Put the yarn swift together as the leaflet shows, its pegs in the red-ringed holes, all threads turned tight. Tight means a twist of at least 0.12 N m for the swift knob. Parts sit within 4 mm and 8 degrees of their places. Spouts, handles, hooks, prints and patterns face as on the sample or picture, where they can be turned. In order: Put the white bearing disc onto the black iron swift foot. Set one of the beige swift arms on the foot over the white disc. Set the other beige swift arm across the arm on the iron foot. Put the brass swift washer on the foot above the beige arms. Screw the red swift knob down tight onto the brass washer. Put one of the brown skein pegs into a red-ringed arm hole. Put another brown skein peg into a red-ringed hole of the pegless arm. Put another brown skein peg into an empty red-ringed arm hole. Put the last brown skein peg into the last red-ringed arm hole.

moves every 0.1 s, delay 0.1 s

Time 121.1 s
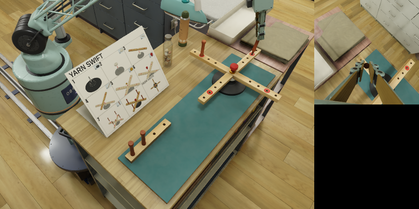C552 R630692515528596495496496400019e491589507

R499505500
R500505500
R500505500
R500505500
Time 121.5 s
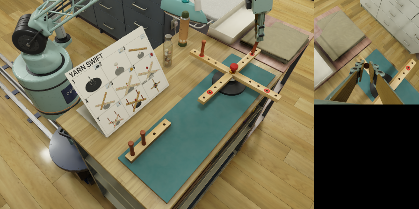C552 R630694515528596495496496400019e492589507

R499506500
R499506500
R500505500
R500506500
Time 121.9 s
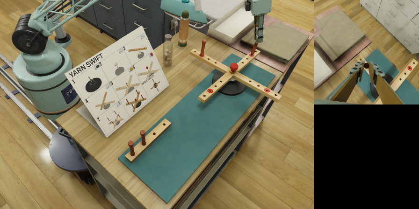C552 R630696515528596495496496400019e492589507

R500507500
R500508500
R500509500
R500510500
